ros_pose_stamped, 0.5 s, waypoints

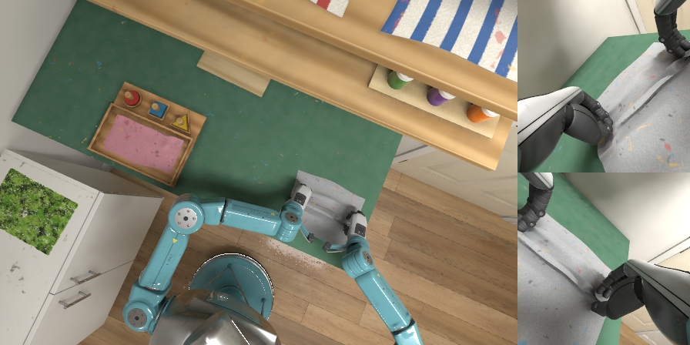R 589 -243 866, 0 0 -100, 100 -6 0, 17, tips 16 32 125, 21 63 125, 4 65 126. L 601 -52 865, 0 0 -100, -100 6 0, 0, tips 16 -43 122, 21 -52 124, 4 -55 125. Base. Camera 514 69 1932, 10 4 -99, 41 -91 0
right_pose: {position: {x: 0.5890, y: -0.2426, z: 0.8655}, orientation: {x: -0.727, y: -0.687, z: -0.001, w: 0.002}}
right_gripper: {position: 0.0168}
right_thumb: {thumb_x: 0.0156, thumb_y: 0.0323, thumb_z: 0.1248}
right_index: {index_x: 0.0212, index_y: 0.0631, index_z: 0.1254}
right_middle: {middle_x: 0.0038, middle_y: 0.0650, middle_z: 0.1257}
left_pose: {position: {x: 0.6006, y: -0.0519, z: 0.8650}, orientation: {x: -0.687, y: 0.727, z: 0.001, w: 0.001}}
left_gripper: {position: 0.0000}
left_thumb: {thumb_x: 0.0155, thumb_y: -0.0429, thumb_z: 0.1218}
left_index: {index_x: 0.0214, index_y: -0.0515, index_z: 0.1239}
left_middle: {middle_x: 0.0044, middle_y: -0.0546, middle_z: 0.1248}
base: {forward: 0.0000, left: 0.0000, turn_left: 0.000}

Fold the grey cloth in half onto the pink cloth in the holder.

right_pose: {position: {x: 0.5976, y: -0.2430, z: 0.8895}, orientation: {x: -0.727, y: -0.687, z: 0.002, w: 0.003}}
right_gripper: {position: 0.0252}
right_thumb: {thumb_x: 0.0146, thumb_y: 0.0260, thumb_z: 0.1247}
right_index: {index_x: 0.0212, index_y: 0.0664, index_z: 0.1254}
right_middle: {middle_x: 0.0038, middle_y: 0.0668, middle_z: 0.1256}
left_pose: {position: {x: 0.6096, y: -0.0526, z: 0.8894}, orientation: {x: -0.687, y: 0.727, z: -0.004, w: 0.006}}
left_thumb: {thumb_x: 0.0165, thumb_y: -0.0529, thumb_z: 0.1178}
left_index: {index_x: 0.0203, index_y: -0.0424, index_z: 0.1209}
left_middle: {middle_x: 0.0045, middle_y: -0.0490, middle_z: 0.1226}
base: {forward: 0.0001, left: 0.0002, turn_left: 0.000}
